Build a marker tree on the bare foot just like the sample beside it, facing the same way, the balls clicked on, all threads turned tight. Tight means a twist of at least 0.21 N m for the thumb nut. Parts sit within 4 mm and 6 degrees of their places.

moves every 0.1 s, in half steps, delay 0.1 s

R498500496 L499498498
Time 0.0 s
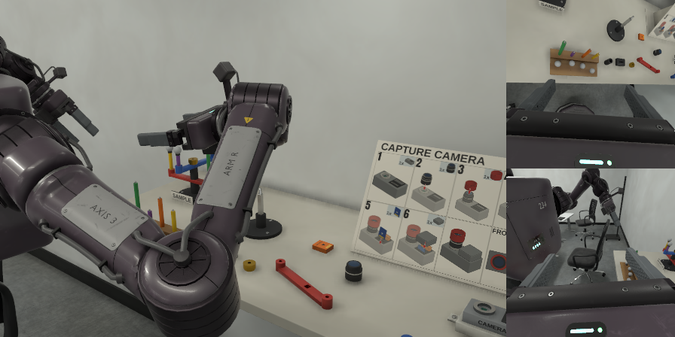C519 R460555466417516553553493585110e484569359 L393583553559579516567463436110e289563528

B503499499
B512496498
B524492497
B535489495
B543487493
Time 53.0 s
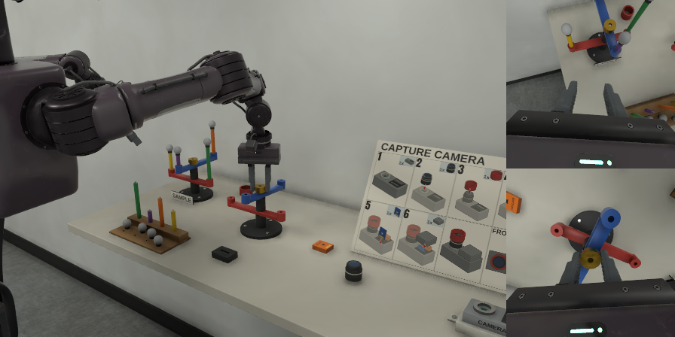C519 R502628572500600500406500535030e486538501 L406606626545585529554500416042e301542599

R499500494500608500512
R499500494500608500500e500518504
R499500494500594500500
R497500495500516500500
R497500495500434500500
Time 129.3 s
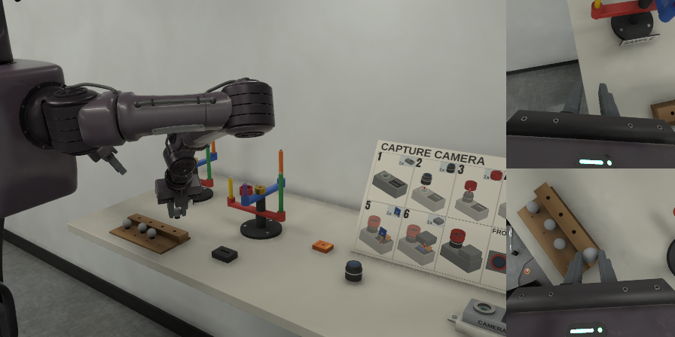C519 R450635560486587548596500528023e497546468 L390632631543585531559500420025e291549593

R571444550502530499500e496472514
R571444550500530500500e496478518
R571444550500530500500e495476523
R571448550499528498500e493474529
R563456545501526497500
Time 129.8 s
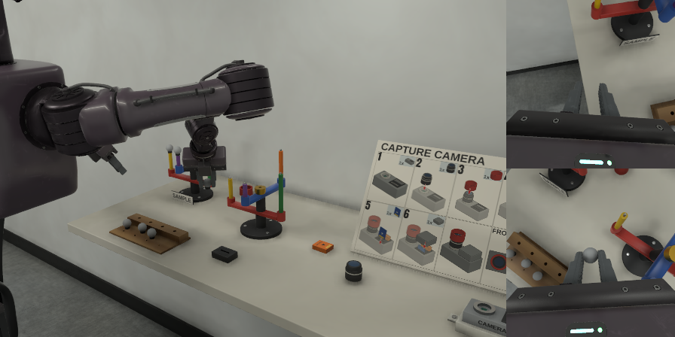C519 R470620574500587550600500500023e496539473 L390632631543585531559500420025e291549593

R553464539502522499500
R540478531500516500500
R525490521500510500500
R512496509
R504498500502502499500
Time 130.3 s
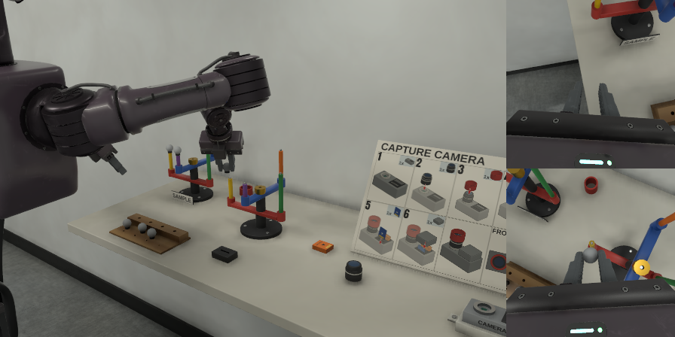C519 R480615582507587549599500486023e494537478 L390632631543585531559500420025e291549593

hold
hold
R501502515
R504506532
R504512528
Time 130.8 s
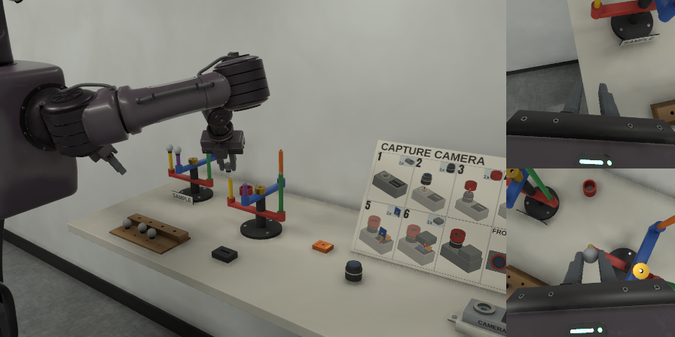C519 R480616586507587550599500486023e494538481 L390632631543585531559500420025e291549593

R501518515
R501518502
R500518496
R500518496500500500500
R501516497
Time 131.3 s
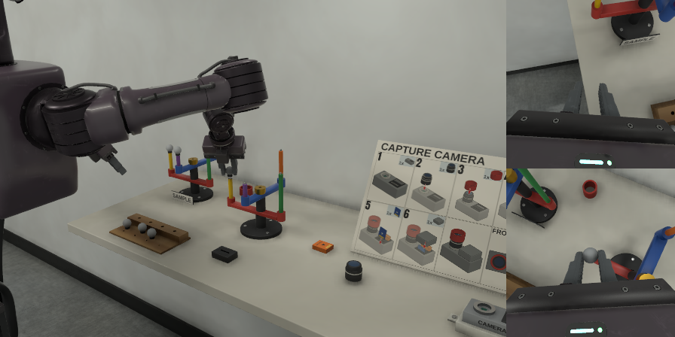C519 R481621588507587550599500486023e493540484 L390632631543585531559500420025e291549593

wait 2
R500504496
hold
R500506496
R500514496
R501524493
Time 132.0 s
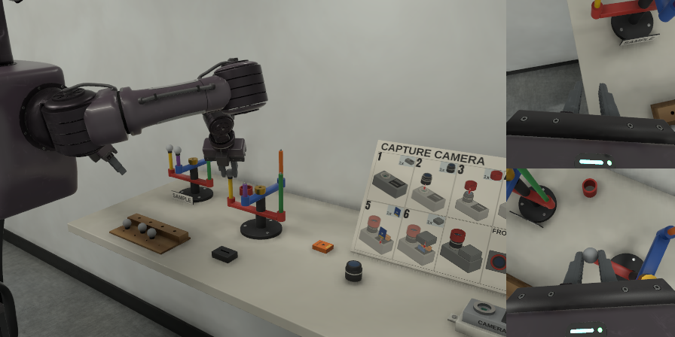C519 R481622588508586550599500486023e493541484 L390632631543585531559500420025e291549593

R501532493
R502536492
R502538492
R502536492
R502526492
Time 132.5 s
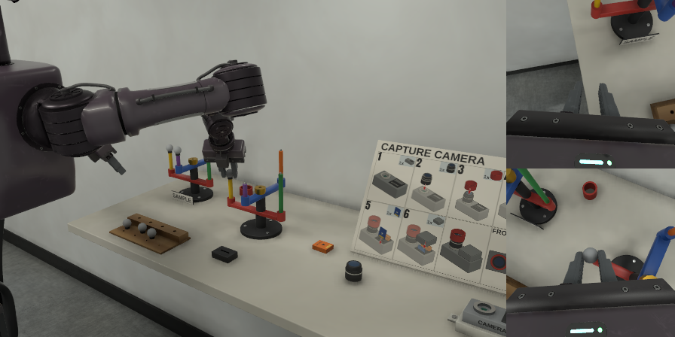C519 R481622588508585553599499486023e494542483 L390632631543585531559500420025e291549594

R501516493
R501508493
R499504494
hold
hold
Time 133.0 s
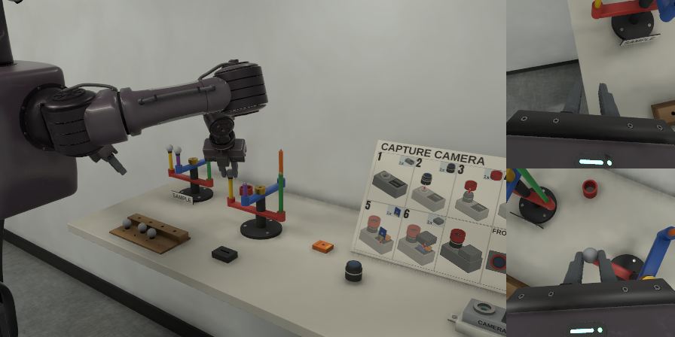C519 R481622589507586550599500486023e494541484 L390632631543585531559500420025e291549593

hold
R499502494
R499502494498500501510
R499502494498500501509
hold
hold
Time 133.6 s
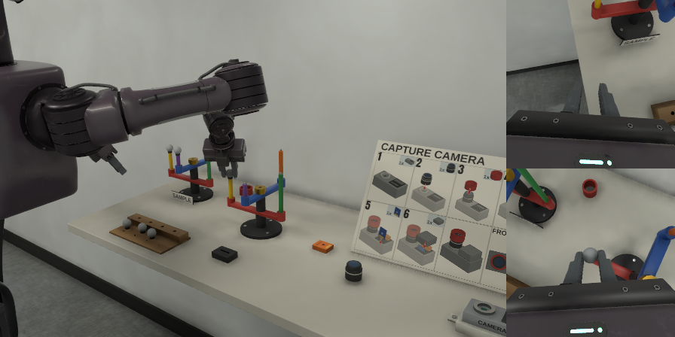C519 R481622589507586550599500486023e494541484 L390632631543585531559500420025e291549593

hold
hold
R500496496
R499478485e500484496
R492458473
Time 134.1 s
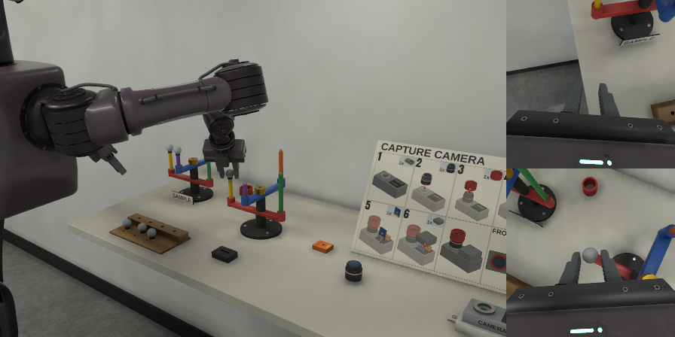C519 R480622588507587549599500486032e494540483 L390632631543585531559500420025e291549593

R474450462500502500500
R456454458500506500500
R433478466500510500500
R417508477500512500500
R408528486500514500500
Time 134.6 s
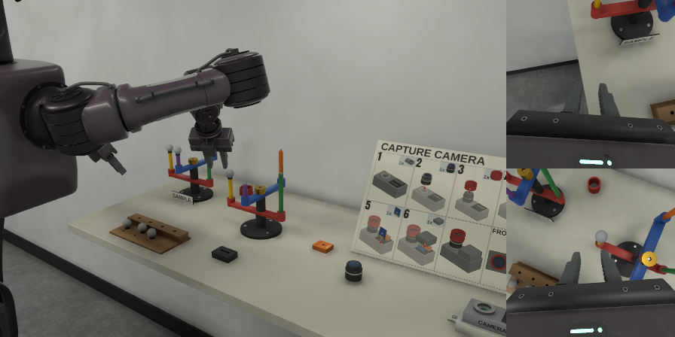C519 R468613579510586549598500480032e493536481 L390632631543585531559500420025e291548593

R407536489500514500500
R406540487500514500500e467506582
R406538487500514500500
R409538488500514500500
R407538489500514500500
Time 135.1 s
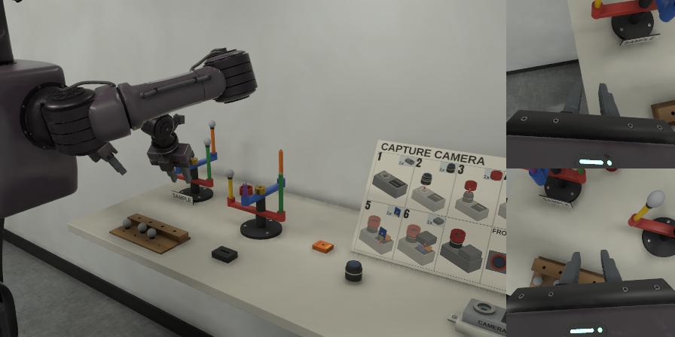C519 R442623577517587547595500467032e484539503 L390632631543585531559500420025e291549593

R409538488500514500500
R407538489501514502500e421510584
R406538487501514502500e399488585
R411538487500514500500e385474577
R421538489500512500500e393484559
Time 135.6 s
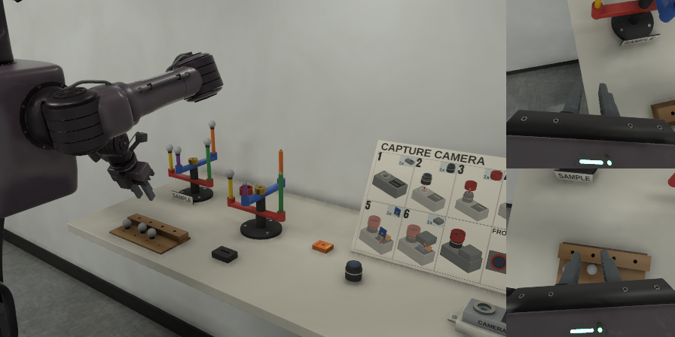C519 R417634575523586545589500455032e459538527 L390632631543585531559500420025e291548593

R435534490500510500500e417512541
R456530490e447522524
R476524493501504502500e474520512
R491512496501502502500
R498504496
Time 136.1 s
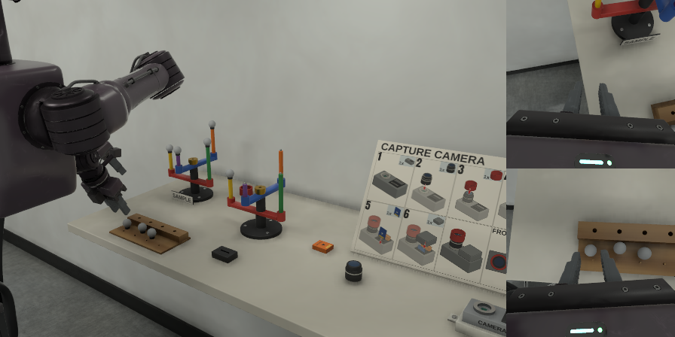C519 R403643573526586543586500449032e446542533 L390632631543585531559500420025e291548594

hold
hold
R503512501
R506528506
R507538508
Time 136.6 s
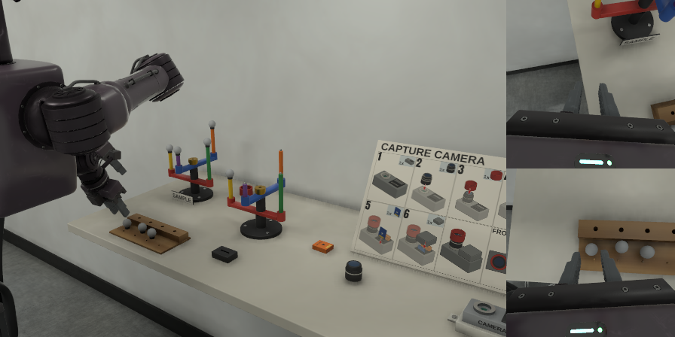C519 R404644573526586543586500449032e446543534 L390632631543585531559500420025e291548594

R507538508e504536503
R506530506e509536500
R505522502e511530499
R502510499e505518497
hold
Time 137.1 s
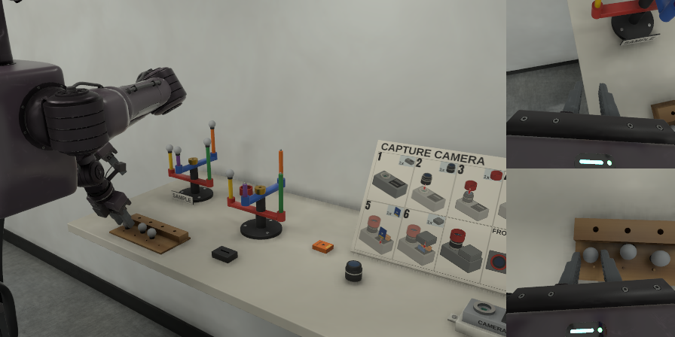C519 R405654576525587543586500449032e447552533 L390632631543585531559500420025e291549593

hold
R501498497500500500468
hold
hold
hold
hold
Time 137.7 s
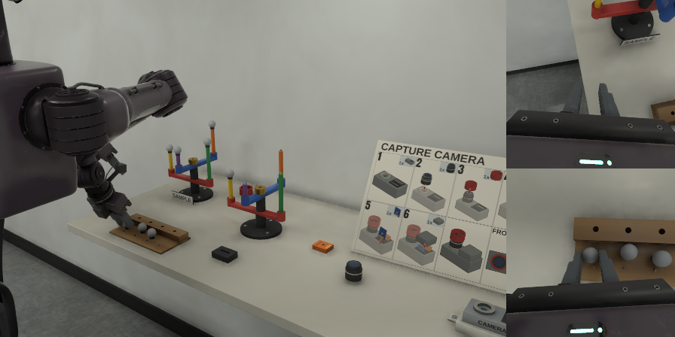C519 R405654576525587543586500449023e447552533 L390632631543585531559500420025e291549593

hold
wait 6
R504474495
R512450493
R538436486
R564430479
